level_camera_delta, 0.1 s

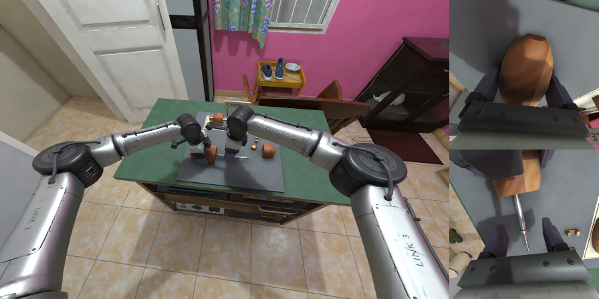R 22 516 353, -18 98 2, 12 0 99, 63. L -88 566 365, 24 97 -3, 12 0 99, 83. Camera 597, 0 83 56, 100 0 0

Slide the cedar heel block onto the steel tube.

R547492505499500495517 L498504500500500501460
